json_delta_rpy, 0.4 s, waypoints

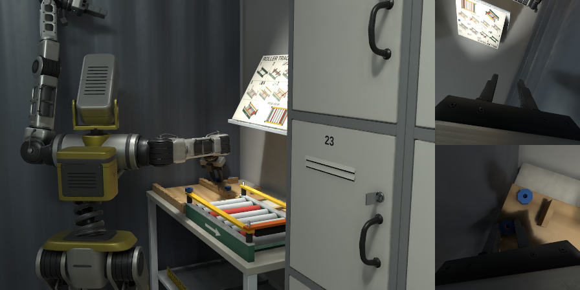R 642 -374 24, 40 -18 -90, -42 -91 0, 29. L 312 44 757, 40 -87 -28, 88 45 -13, 41. Camera -1574 -544 551, 98 8 -16, 7 -100 -1

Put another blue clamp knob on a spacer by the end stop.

{"right": {"position": {"x": -29.8, "y": -17.1, "z": 32.1}, "rotation": {"roll": -0.5, "pitch": -1.5, "yaw": -5.2}, "grip": 0.00}, "left": {"position": {"x": -0.1, "y": 0.0, "z": 0.0}, "rotation": {"roll": 0.0, "pitch": 0.0, "yaw": 0.1}}}
